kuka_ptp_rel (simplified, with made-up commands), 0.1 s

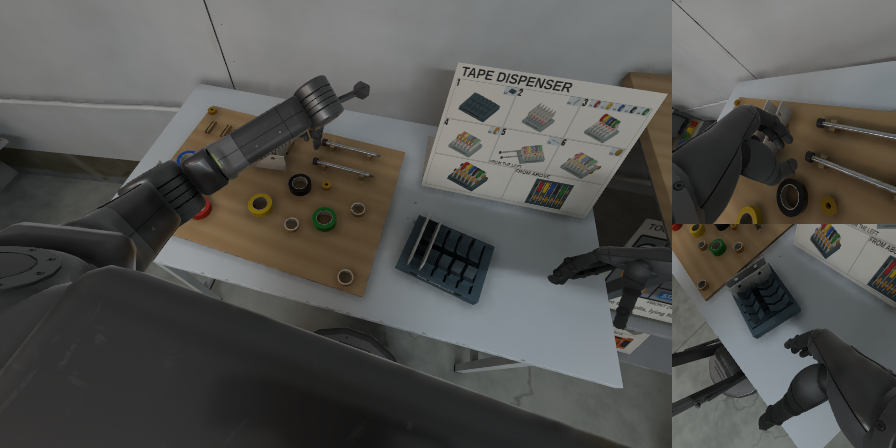R joints 48 70 -64 84 112 -79 -10, 333 -358 139, -71 27 -66, 68 53 -51, 96, tips 15 -12 123, 21 106 124, 4 106 125, -13 107 122, -28 104 102. L joints 43 29 -47 88 12 -94 82, 553 251 119, 3 -3 -100, -69 -73 0, 21, tips 15 -29 124, 24 -65 126, 6 -65 125, -10 -40 66, -22 -39 59. Torso joints 349. Base. Head 19 61. Camera 58 19 673, 45 16 -88, 32 -95 0

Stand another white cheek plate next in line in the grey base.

R: PTP_REL {A1 0.07, A2 0.08, A3 0.04, A4 0.10, A5 0.03, A6 -0.07, A7 0.08}
L: PTP_REL {A1 2.12, A2 -1.75, A3 1.11, A4 -6.05, A5 -1.02, A6 -1.92, A7 3.27}
L: GRIP(20.6)
SET_torso({t1 -0.9})
